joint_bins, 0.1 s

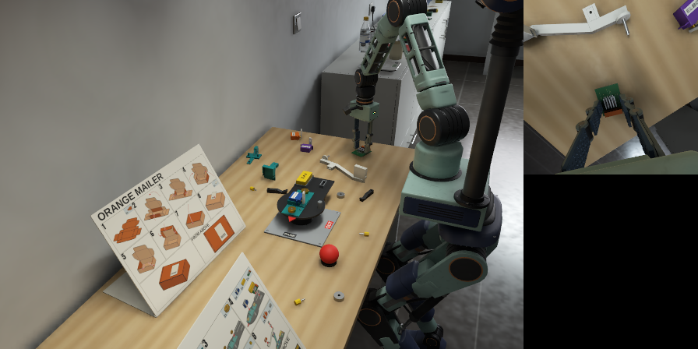R joints 44 33 -4 113 3 34 -116, 332 -329 41, -1 0 -100, 92 -40 -1, 40. Torso joints 287. Base. Camera -34 1289 865, 39 -77 -50, -90 -43 -4

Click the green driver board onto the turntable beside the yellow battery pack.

128 129 128 128 128 128 128 74 128 128 128 128
